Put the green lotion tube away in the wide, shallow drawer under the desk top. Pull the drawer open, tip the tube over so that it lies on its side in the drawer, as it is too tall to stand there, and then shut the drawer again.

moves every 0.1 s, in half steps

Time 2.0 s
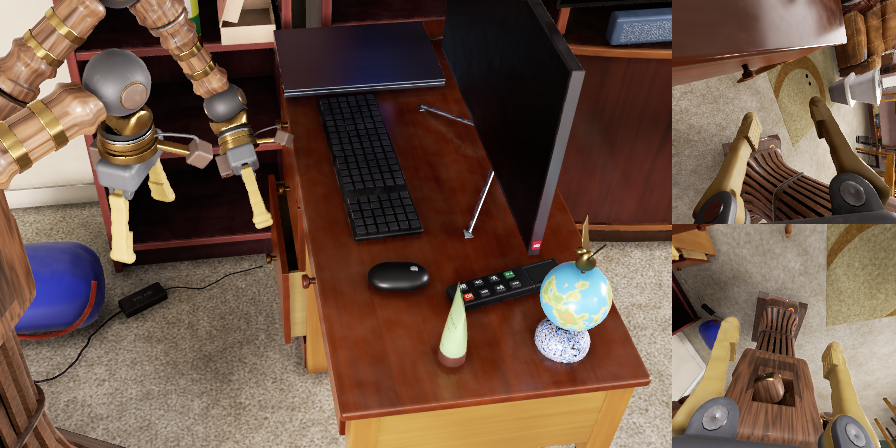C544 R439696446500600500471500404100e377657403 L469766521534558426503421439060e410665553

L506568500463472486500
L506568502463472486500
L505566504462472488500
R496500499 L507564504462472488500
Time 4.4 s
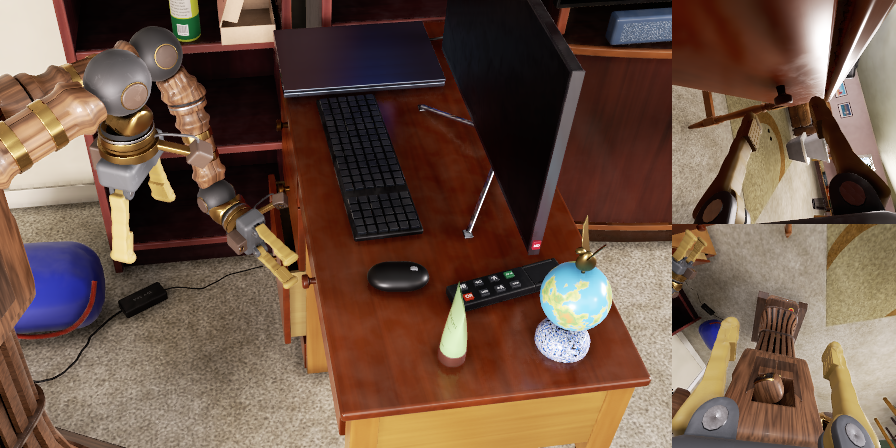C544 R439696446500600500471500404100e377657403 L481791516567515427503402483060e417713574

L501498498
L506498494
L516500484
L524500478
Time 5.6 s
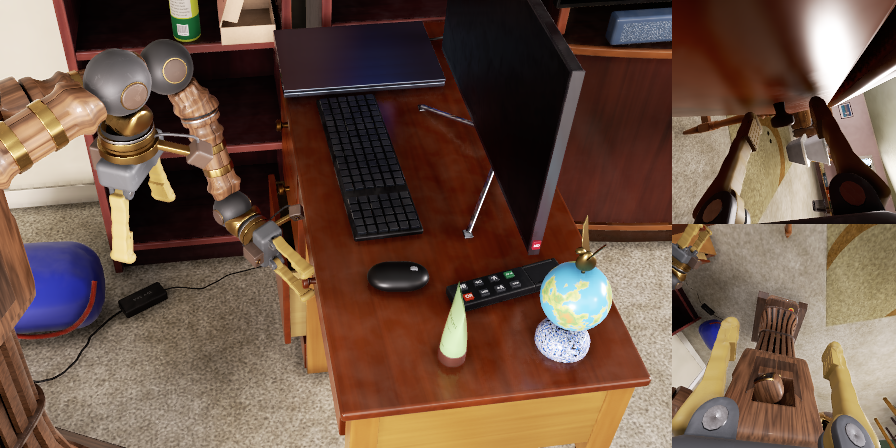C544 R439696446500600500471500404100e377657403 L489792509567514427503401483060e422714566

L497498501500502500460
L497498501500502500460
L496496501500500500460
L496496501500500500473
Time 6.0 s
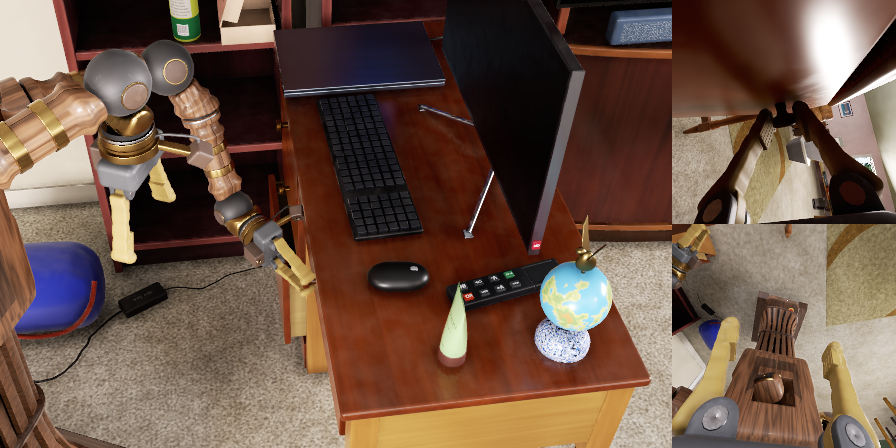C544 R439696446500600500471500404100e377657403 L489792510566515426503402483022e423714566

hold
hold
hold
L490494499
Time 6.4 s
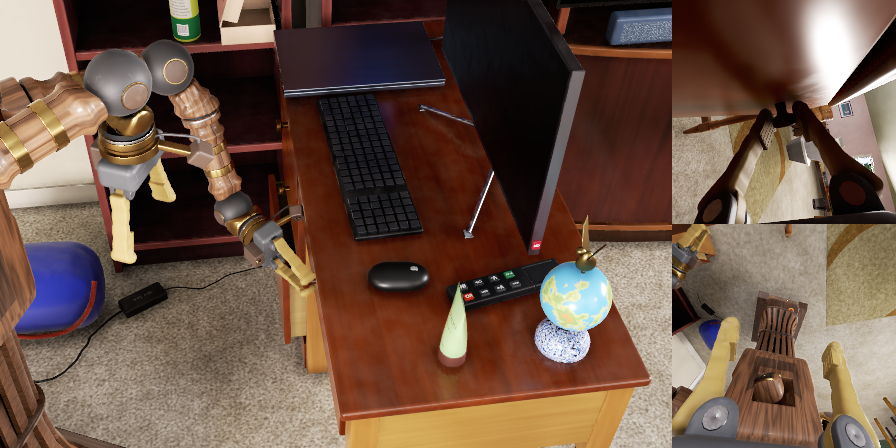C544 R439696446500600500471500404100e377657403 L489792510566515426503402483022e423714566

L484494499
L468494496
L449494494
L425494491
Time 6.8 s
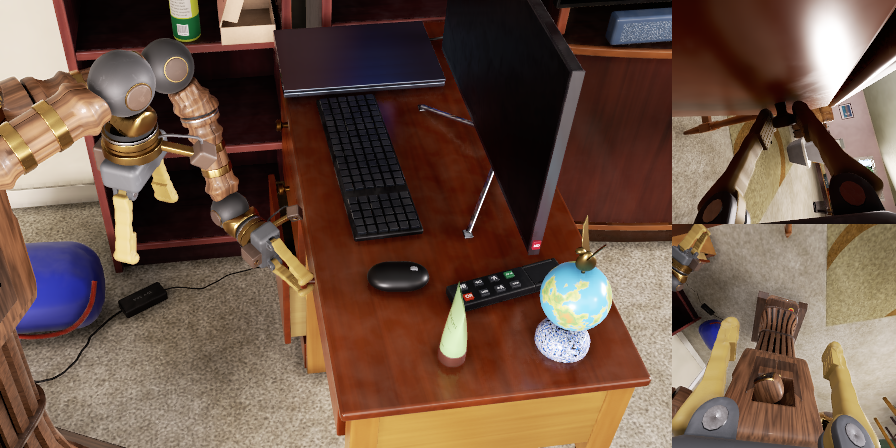C544 R440696446499600500471499404100e377657403 L487792509567514428502402483022e422714567

L404494486
L390494483
L380494482
L373494482500504500500e487504515
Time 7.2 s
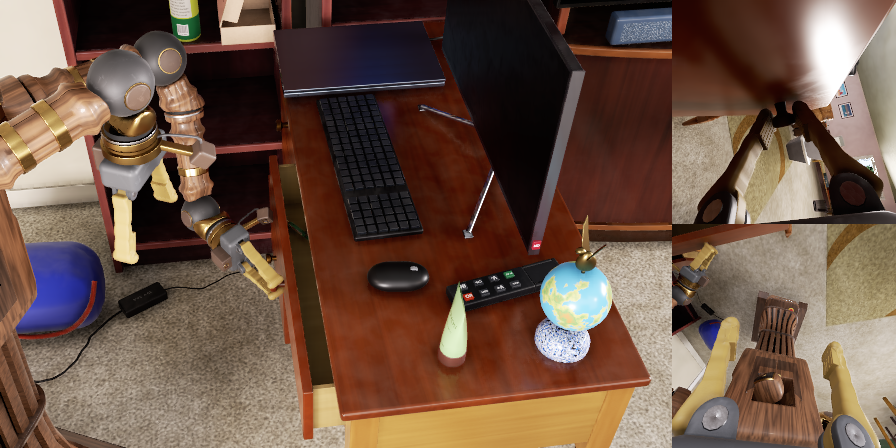C544 R439696446499600500471499404100e377657403 L472792507568514428502402483022e418714572

L371494482
L371494482
L370494481
L370494481
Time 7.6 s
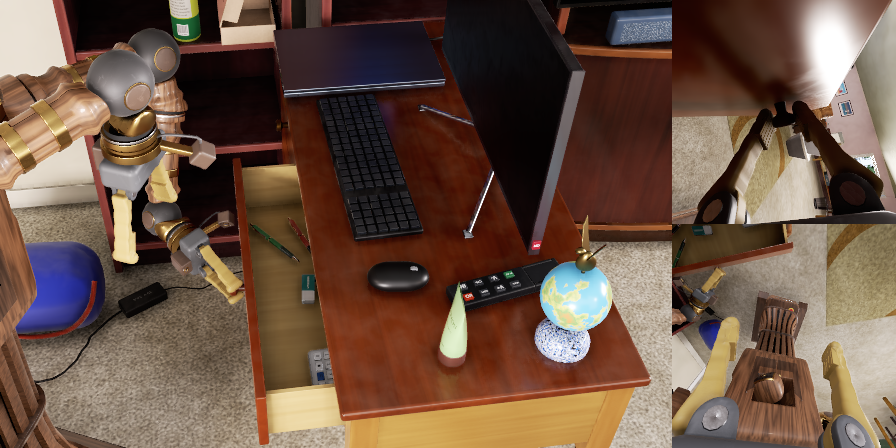C544 R439696447499600500471499404100e377657403 L455792505568514428501402482022e415715576

L370494481
L372494480
L372494480
L378494482
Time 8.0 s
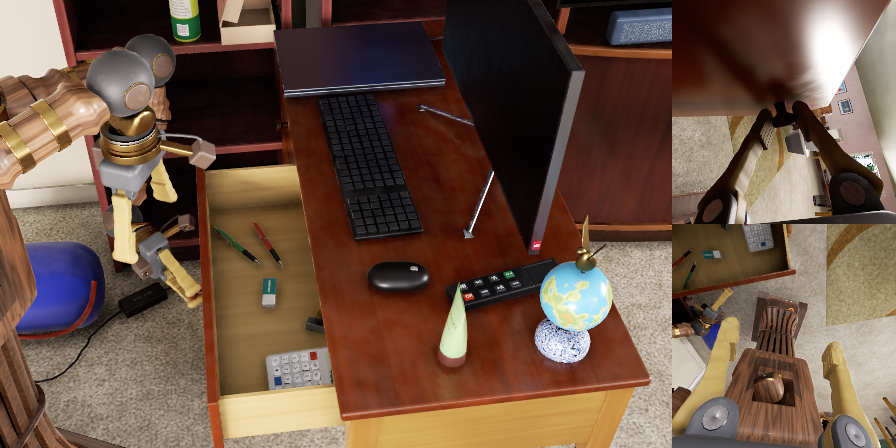C544 R439696447499600500471499404100e377657403 L437792502568514428501402482022e412720579

L388494483
L404494486
L416494486
L432494489
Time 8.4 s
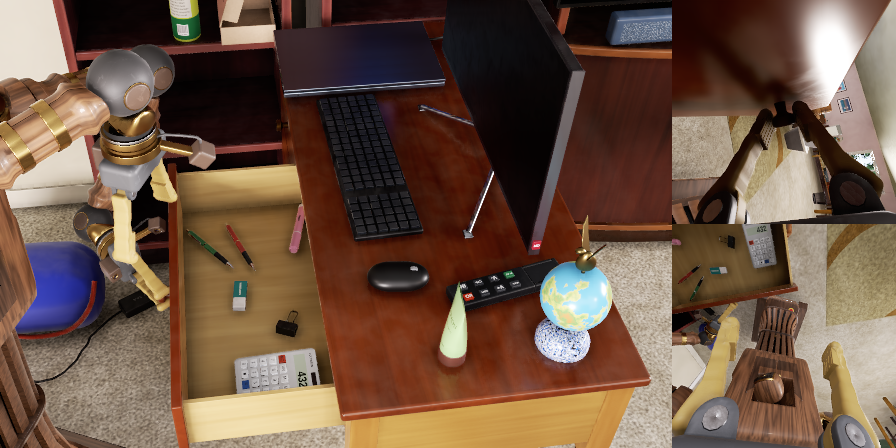C544 R439696447499600500471499404100e377657403 L425792500568514428501402482022e411725579

L446494491499504504538
L460494493
hold
hold
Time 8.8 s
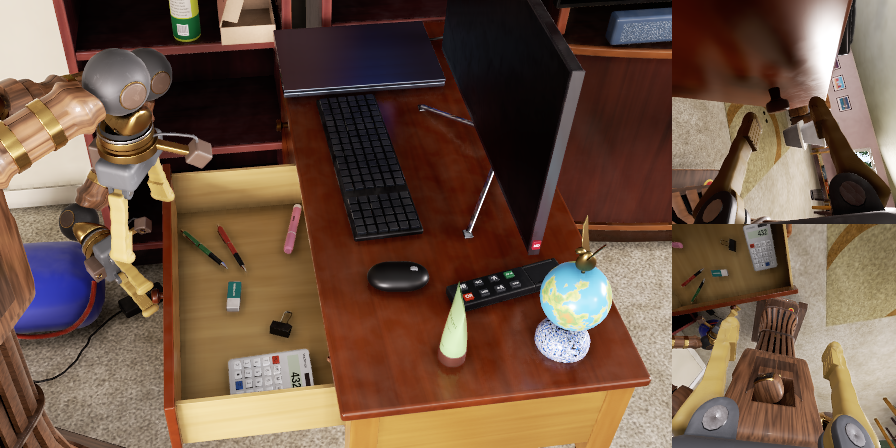C544 R439696446500600500471500404100e377657403 L419792499567515427503402483060e411727579

hold
hold
hold
hold
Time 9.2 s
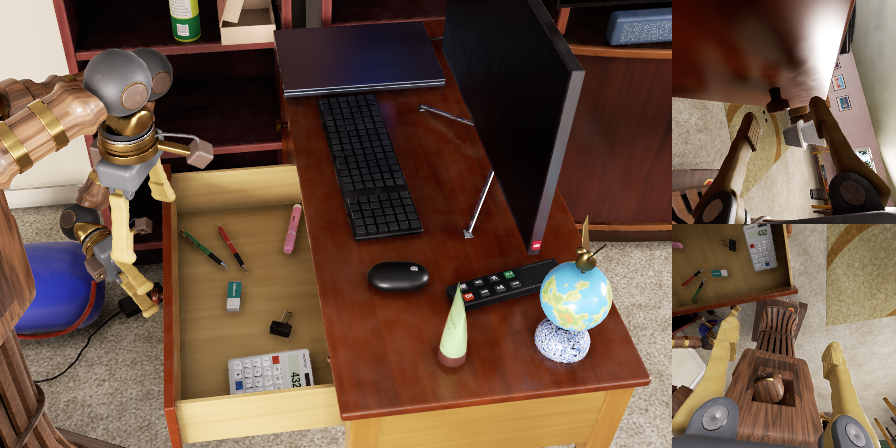C544 R439696446500600500471500404100e377657403 L420792499567515427503402483060e411727579

hold
hold
L498502499
hold
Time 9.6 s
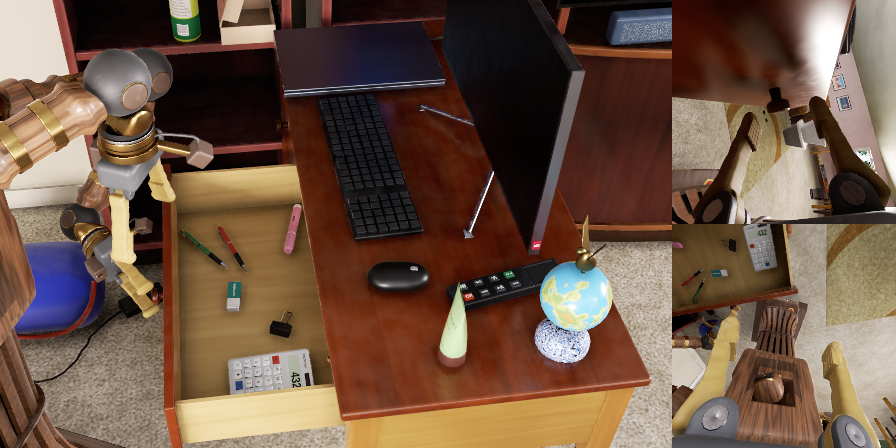C544 R439696446500600500471500404100e377657403 L420792499567515427503402483060e411727579

hold
hold
L490496505501502498500
L482492511499504497500
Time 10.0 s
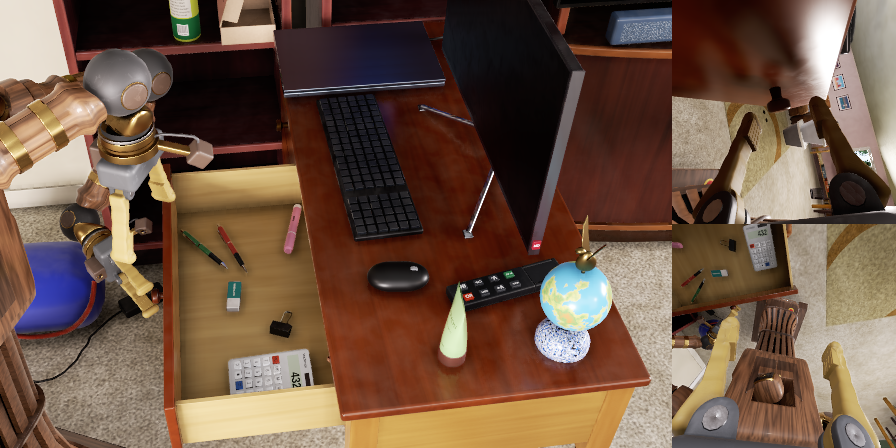C544 R439696446500600500471500404100e377657403 L419792500566514427502402483060e411727579

L469484519499506496500e497480510
L459474529500510494500
L454458533497514491500
L457440537494518487500
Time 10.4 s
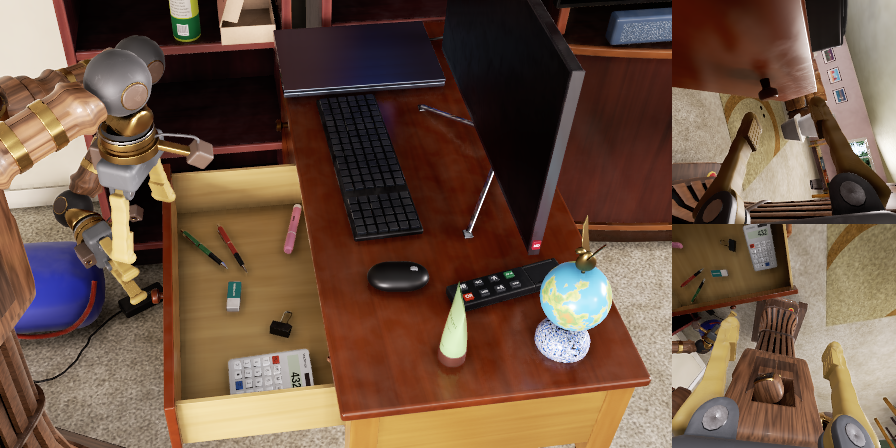C544 R439696446500600500471500404100e377657403 L413787504562511423497401484060e407724583

Re520520511 L469420530487520483500e499428504
L485400520481522481500e526416477
L506384508475522479500e546406456
L523376499473520481540e544402447
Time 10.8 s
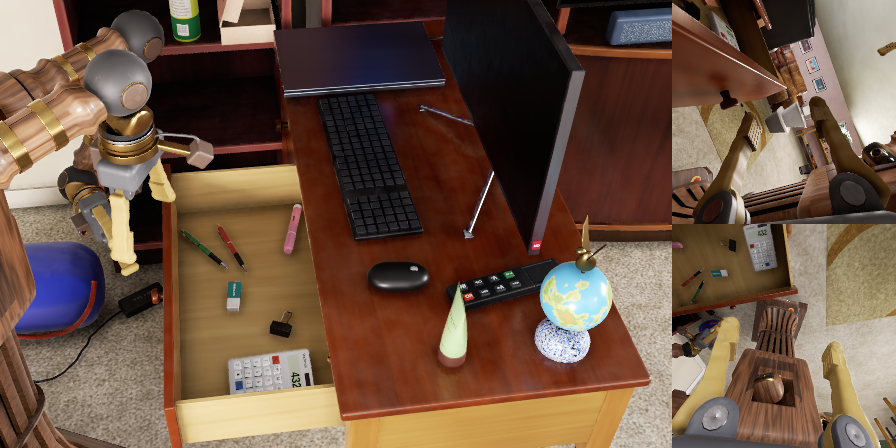C544 R439696446500600500471500404100e377657403 L411770508552497415486401495060e408710583

L542384488478516483500e540396441
L555400478488514486500
L572426464501508490500
L584450454515504492500
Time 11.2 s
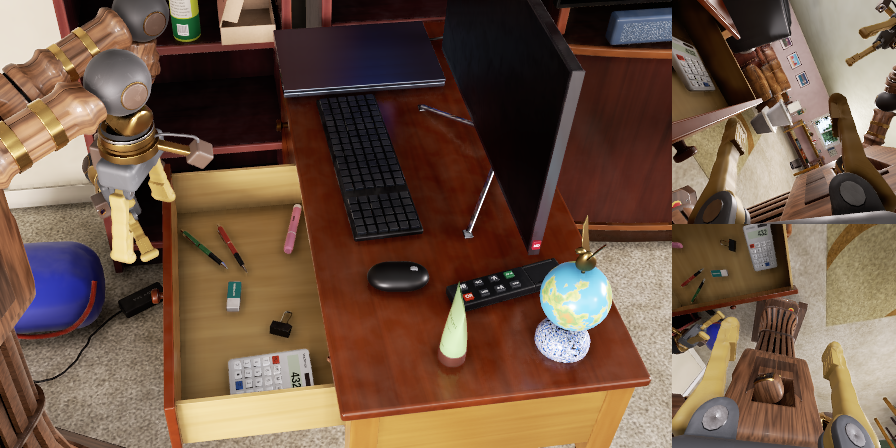C544 R439696446500600500471500404100e377657403 L421754503545489411479402502100e413692573

L599474441528498497500e519408416
L607490434536494499500e521410402
L615500430542490501500e518416390
L616504428545490504500e512420384
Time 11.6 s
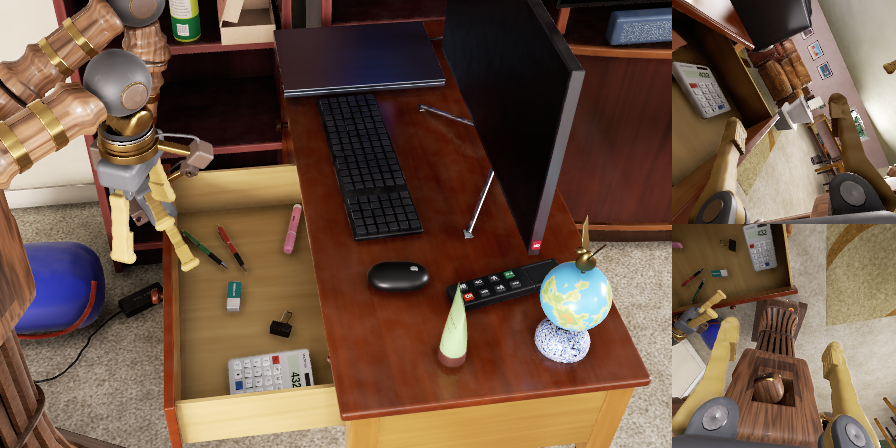C544 R439696446500600500471499404100e377657403 L440753492547507412478404481100e415676559

L617504428545490504500e508430377
L615504430545490504500
L614504434546490502500
L610502439548490501500
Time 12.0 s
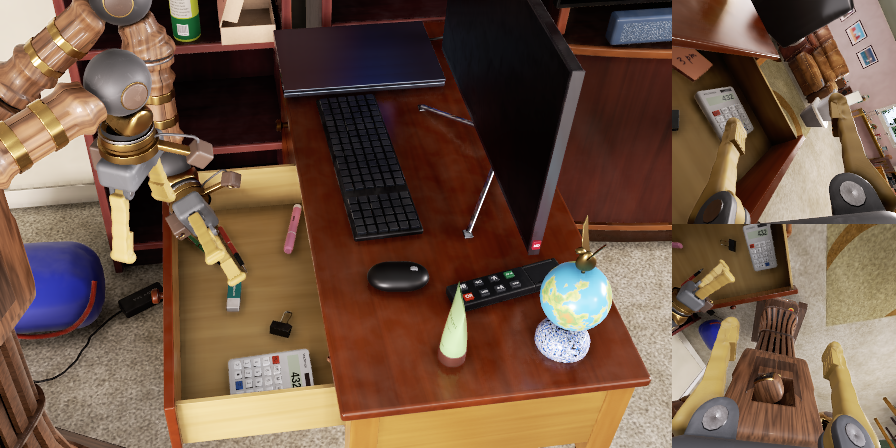C544 R439696446500600500471499404100e377657403 L460754480551531419481413455100e415664539

L603498447548492501500
L593496458547494498500
L584490473547496496500
L574488484547498496500
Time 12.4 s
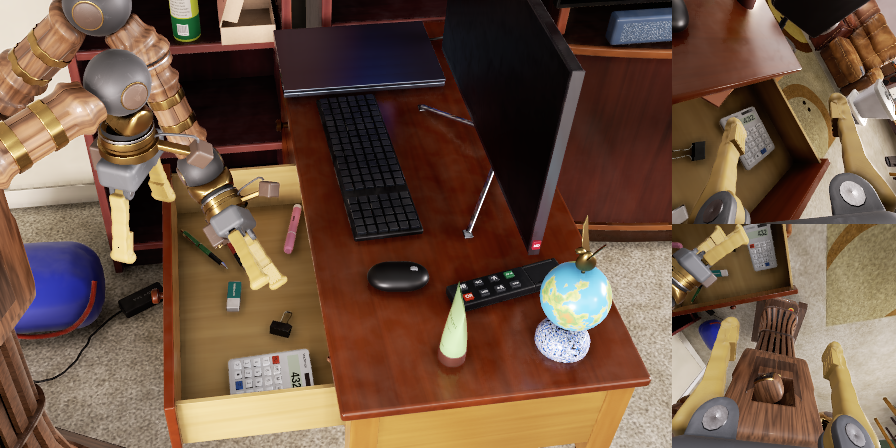C544 R439696446500600500471499404100e377657403 L477753474553551433482429432100e411657521

L568484492548500494500
L562484497548502494500
L561484501548502494500
L560484503548502494500e514520456
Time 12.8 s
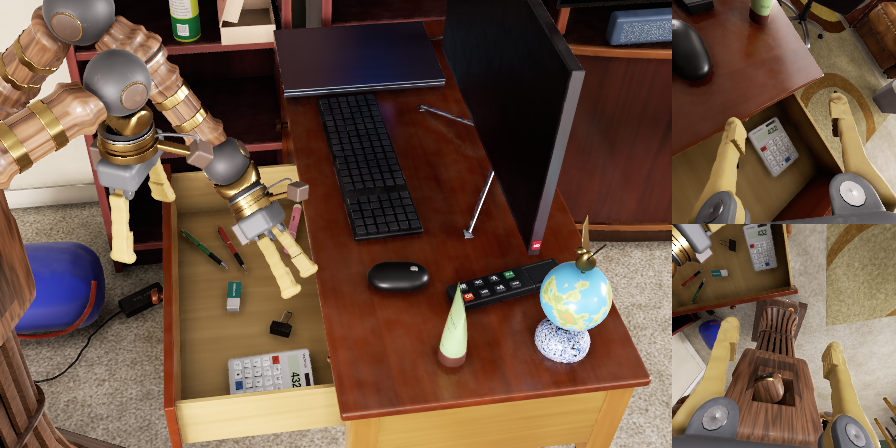C544 R439696446500600500471499404100e377657403 L489751473554567449479452415100e407655511

L561484505547500492500
L565484502545498489500
L569486493538496485500
L571488481534494479500
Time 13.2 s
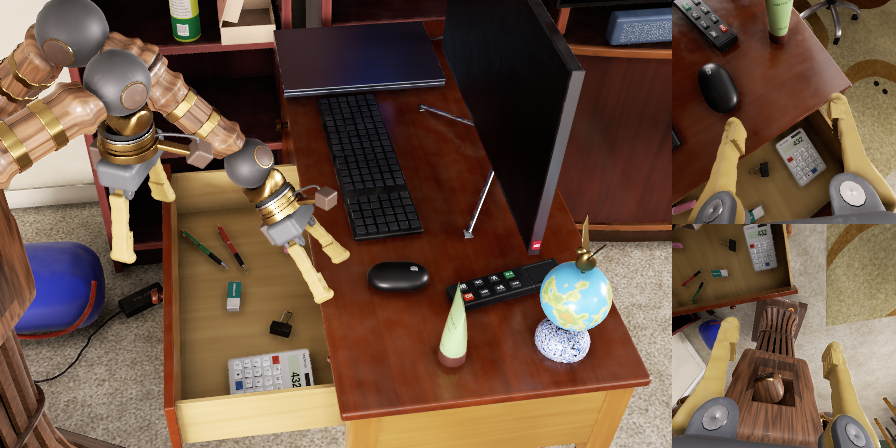C544 R439696446500600500471500404100e377657403 L501748473558575468478477405100e407657501

L573494469526494473500
L572504460521494467500e555572472
L572510454514492463500e582576539
L575504455509490459500e592586559
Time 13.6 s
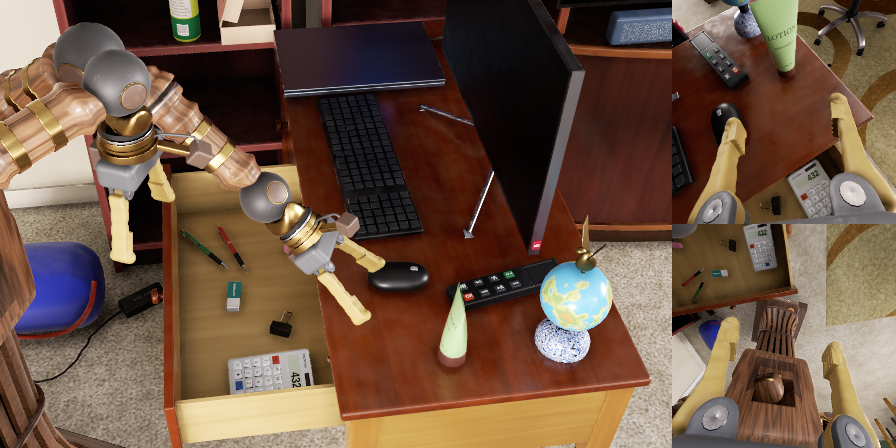C544 R439696446500600500471500404100e377657403 L515748464573565479478493403100e412664497

L571496462505490459500e580594532
L559494466503492465500
L541498476502496473500
L526504485504498482500
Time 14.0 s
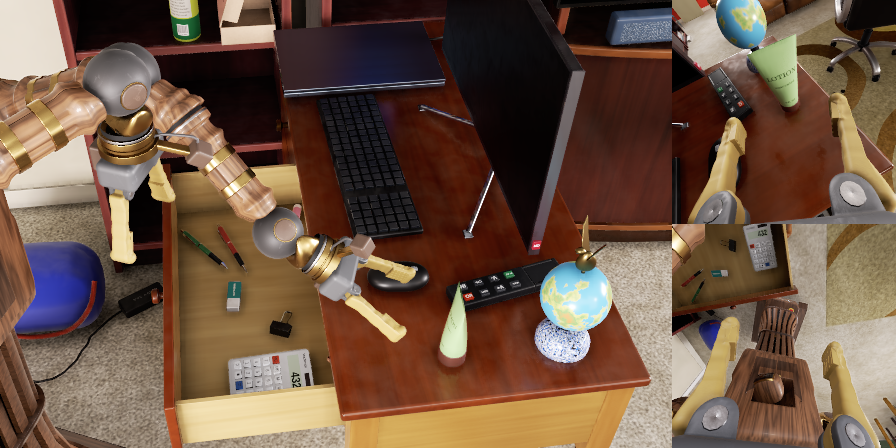C544 R439696446500600500471500404100e377657403 L526746458585550484482499402100e422675502

L510504495
L501504498
hold
L492504506
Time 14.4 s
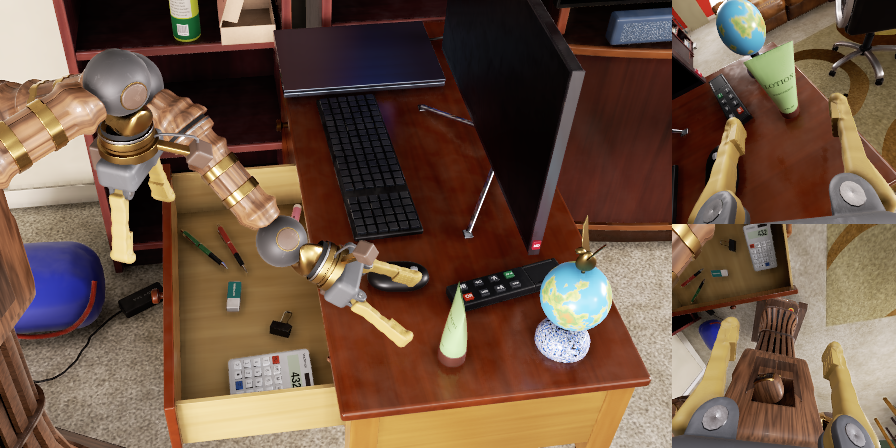C544 R439696446500600500471500404100e377657403 L528746456586548484482501402100e423677500

hold
L491502508500498500484
L498506508
L506510506
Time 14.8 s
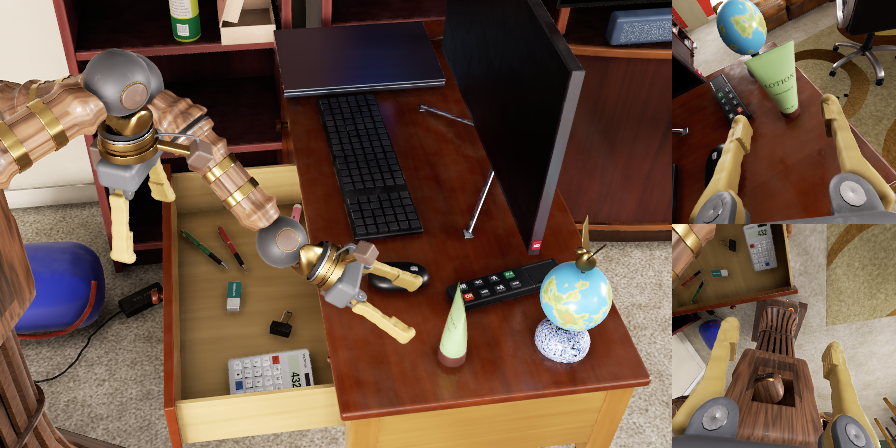C544 R439696446500600500471500404100e377657403 L528747457586548485483500402084e423677500

L520520504
L534526500
L543532497
L547534492
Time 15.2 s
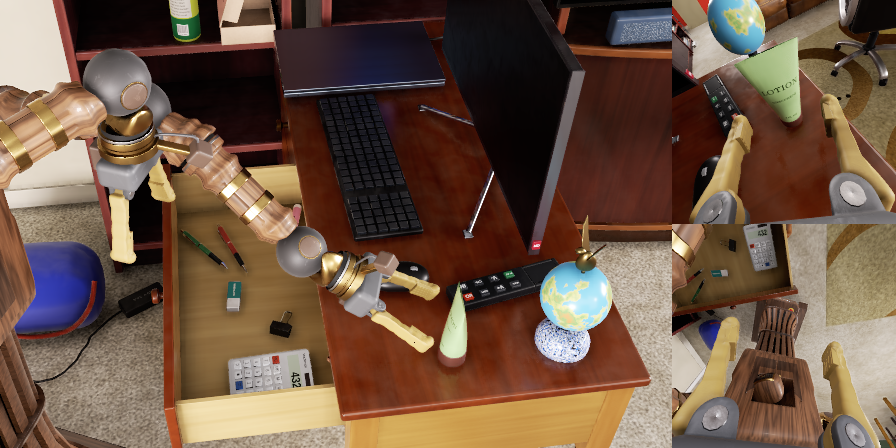C544 R439696446500600500471500404100e377657403 L536751455586549485483501401084e425685496

L539530489
L528526492
L515518500
L502512507498500499500
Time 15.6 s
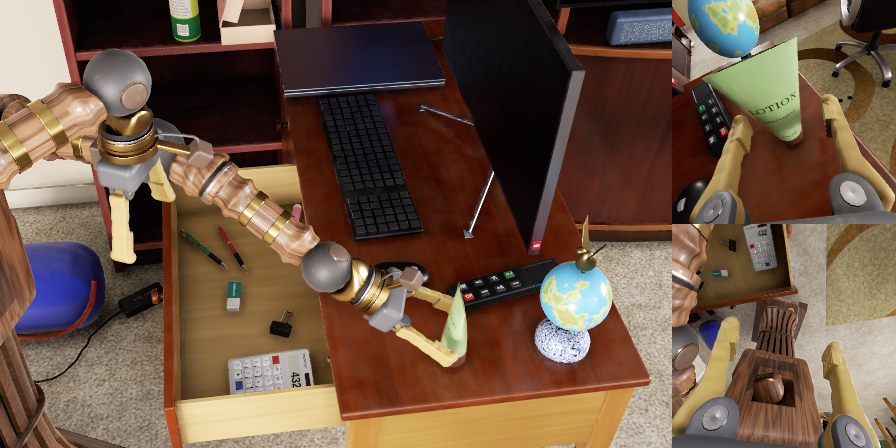C544 R439696446500600500471500404100e377657403 L544756453586548485483501401084e429701494

L491504510
hold
hold
L478498503501502498460
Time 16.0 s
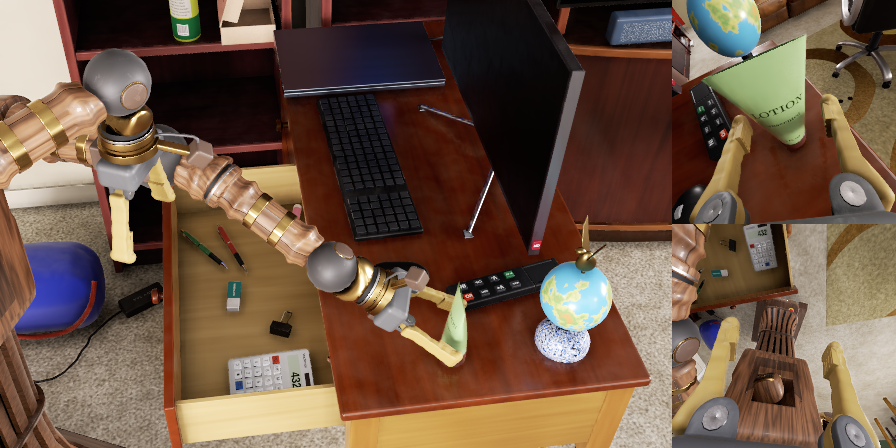C544 R439696446500600500471500404100e377657403 L546756454586548485483500401084e430704495

L478498503501500498460
L476498503500500500460
L475498505500500500468
hold
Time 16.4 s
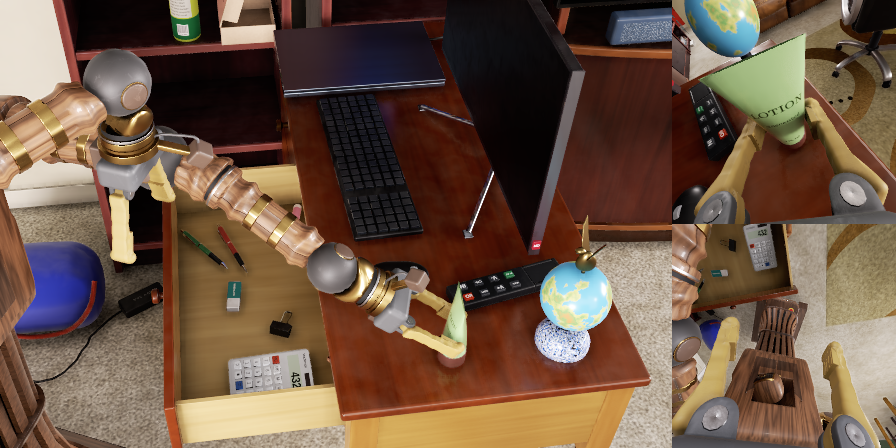C544 R439696446500600500471500404100e377657403 L546756453586549485483500401046e430705495

hold
L477496505
L477496505499500497493
L477496505499500497504
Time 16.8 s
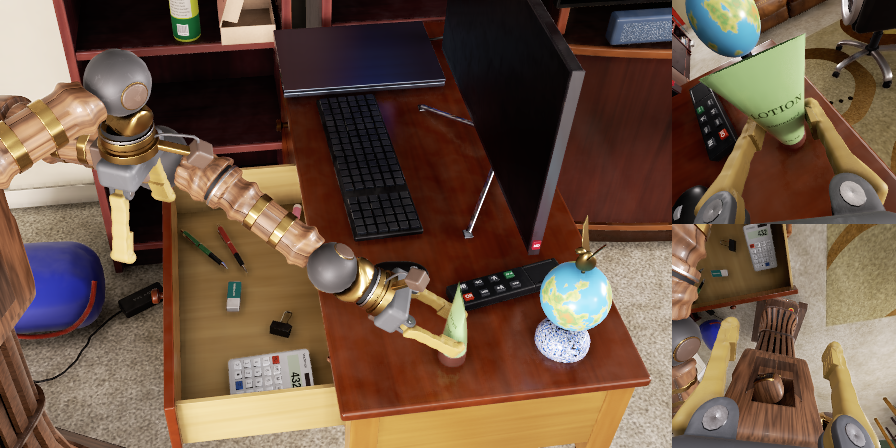C544 R439696446500600500471500404100e377657403 L546756454586548485483500401045e430705495

hold
hold
hold
L475496505500502500500
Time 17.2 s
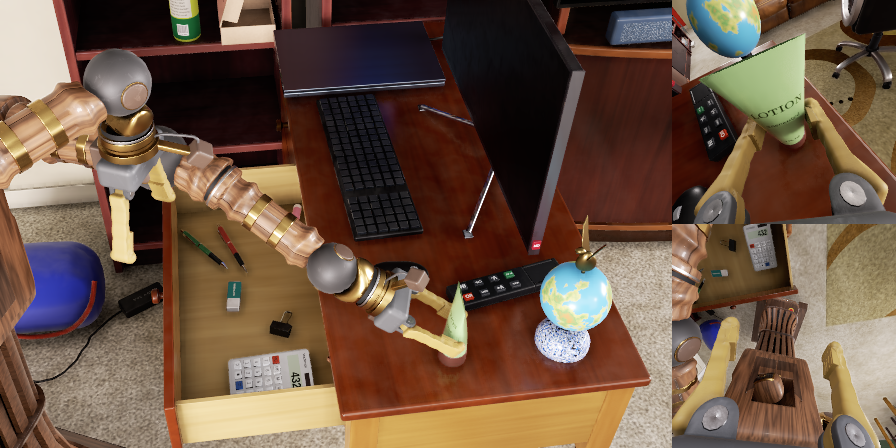C544 R439696446500600500471500404100e377657403 L546756453586548485483500401046e430705495

hold
hold
hold
hold
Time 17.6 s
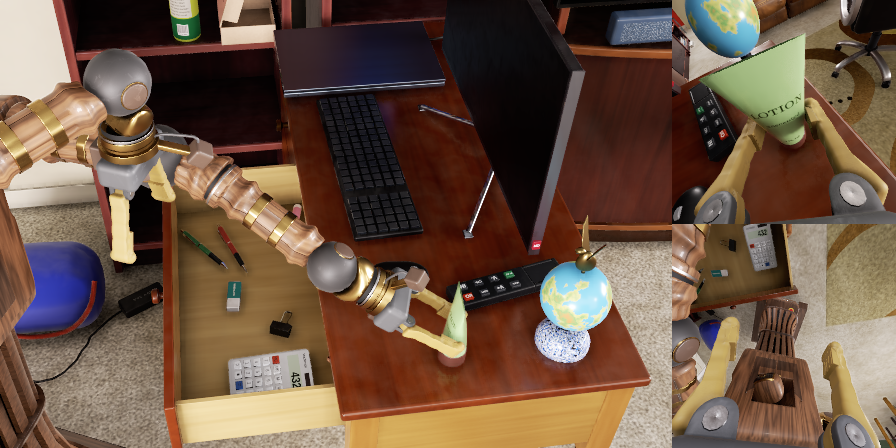C544 R439696446500600500471500404100e377657403 L546756453586548485482500402046e430704495

hold
L475492505497498501500
L473484504495496503500
L468474509491492508500
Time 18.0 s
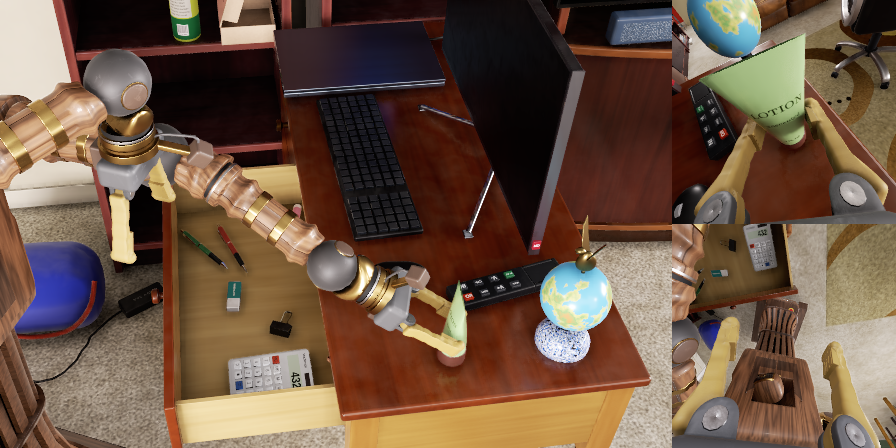C544 R439696446500600500471500404100e377657403 L545755453586549485484498401046e430704495

L460466514486488510500
L451460522480484517500
L442460532477480520500
L433466544476478524500
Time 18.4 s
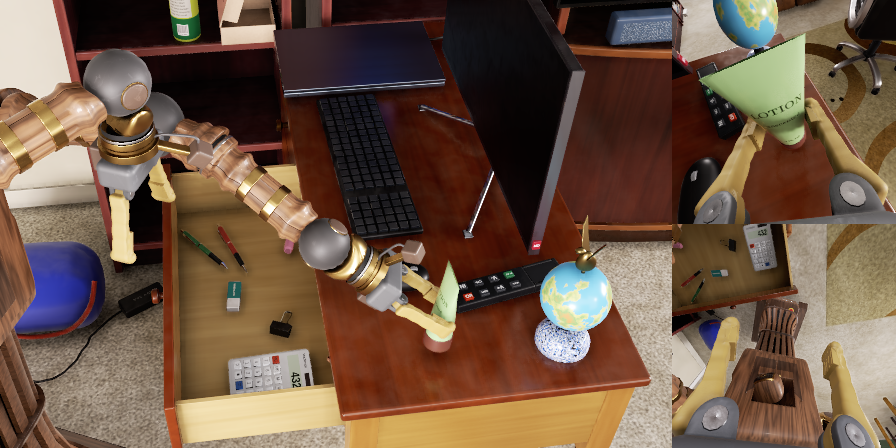C544 R439696446500600500471500404100e377657403 L540749457582556488495485401046e429693499

L424472553474478527500
L420478560474476529500
L418482564472476529500
L418484566472476529500e492464565
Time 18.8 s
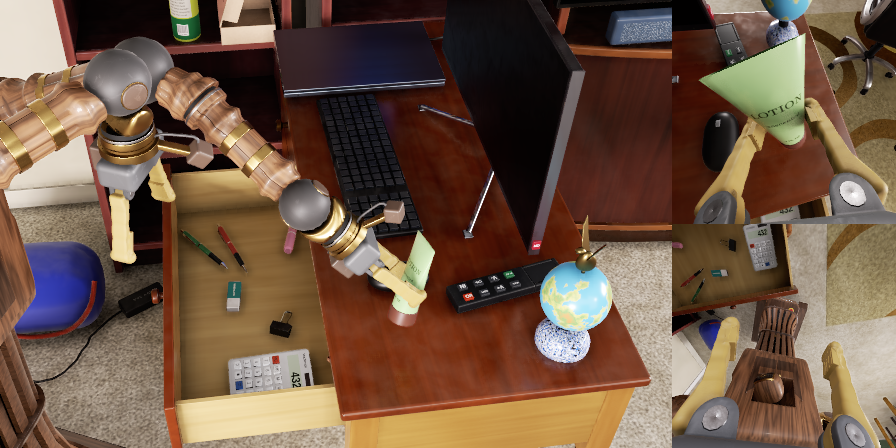C544 R439696446500600500471500404100e377657403 L528746468573567489513470405046e425677509

L420486567472476529500e493472569
L420486567474476529500
L422488567474474529500
L422492565474474529500
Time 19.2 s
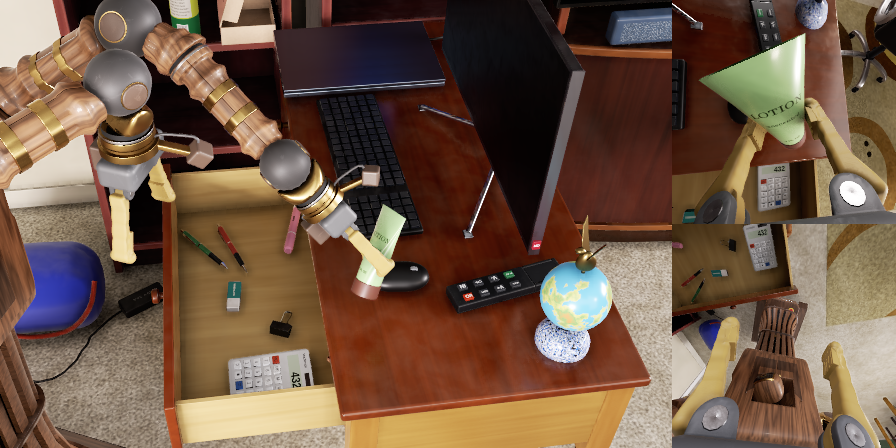C544 R439696446500600500471500404100e377657403 L515744480562577487532459415046e420667523

L422500565472476529500
L422510567472476529500
L422520567472476529500
L422530567474474529500e497526575
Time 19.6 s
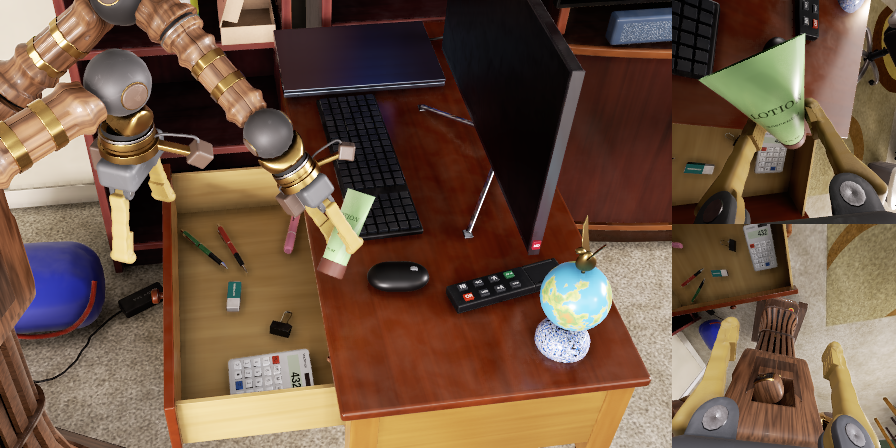C544 R439696446500600500471500404100e377657403 L502745491551584481551453428046e415664539

L422538567473476531500e498532573
L424542568473476531500
L423544570472476529500
L423544570472474529500
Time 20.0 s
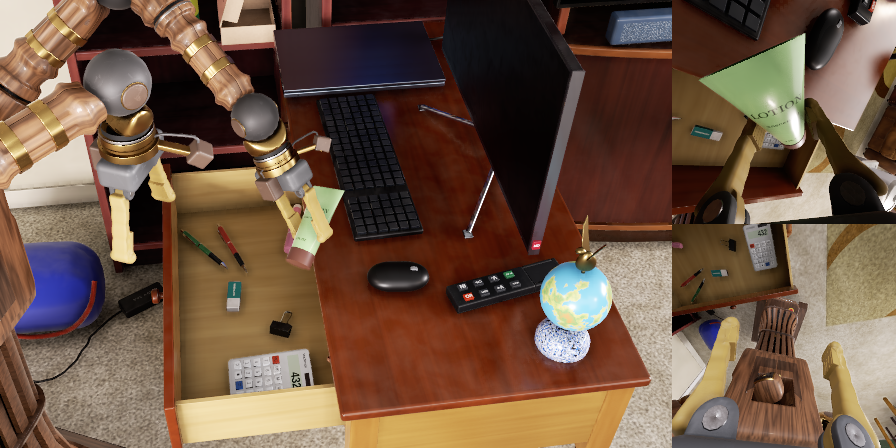C544 R439696446500600500471500404100e377657403 L489753502539588474569453445046e410667555

L424544568474474529500
L425546564474476529500
L428548561474476529500
L437554551474476529500e496566558
